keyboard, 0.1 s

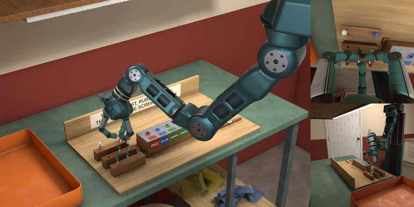R -131 880 1327, 1 100 0, 98 -1 21, 15, tips 0 -16 136, 14 8 137, -14 8 136. Base. Camera 987, -1 49 87, 100 1 0

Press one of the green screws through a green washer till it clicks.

> f1
